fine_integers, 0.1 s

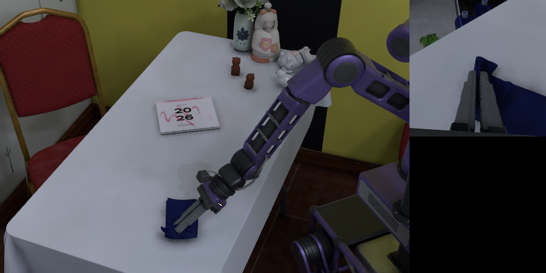R 160 667 802, 3 77 -64, 100 -5 -1, 5. Camera -931 1037 2003, 73 -30 -62, -39 -92 -1
16031,66676,80229,-17425,-16573,-8116,478

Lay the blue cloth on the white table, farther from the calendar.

16018,66678,78227,-17415,-16575,-8139,402
